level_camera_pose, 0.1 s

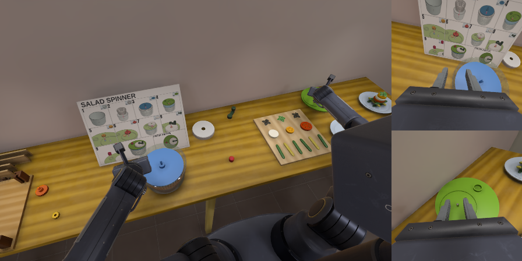R 665 767 884, 41 58 70, 86 1 -51, 31. L -239 647 388, -25 68 69, 93 -3 36, 43. Base. Camera 840, -2 77 64, 100 2 0
R666692471541558570586501449031 L440662347475568569593497536043 B500500500

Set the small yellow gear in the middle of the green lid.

R667698474549560563579500439031 L428662343468571563588498548043
